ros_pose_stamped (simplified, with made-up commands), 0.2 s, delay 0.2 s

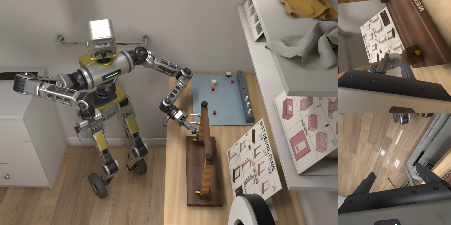R 375 -276 272, 0 0 -100, 0 100 0, 110. L 552 214 128, 93 19 -32, -37 34 -87, 32. Base. Camera 1466 -664 1437, -58 45 -68, 62 79 0
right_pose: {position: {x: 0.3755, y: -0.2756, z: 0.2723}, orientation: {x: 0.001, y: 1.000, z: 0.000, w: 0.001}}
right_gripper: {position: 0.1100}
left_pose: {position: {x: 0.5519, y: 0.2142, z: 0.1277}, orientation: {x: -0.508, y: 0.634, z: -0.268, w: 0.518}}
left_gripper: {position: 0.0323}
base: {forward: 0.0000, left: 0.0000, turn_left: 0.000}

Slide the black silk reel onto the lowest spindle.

right_pose: {position: {x: 0.3757, y: -0.2753, z: 0.2724}, orientation: {x: 0.001, y: 1.000, z: 0.000, w: 0.001}}
left_pose: {position: {x: 0.5528, y: 0.2158, z: 0.1276}, orientation: {x: -0.510, y: 0.632, z: -0.266, w: 0.520}}
left_gripper: {position: 0.0598}
base: {forward: 0.0001, left: 0.0000, turn_left: 0.000}
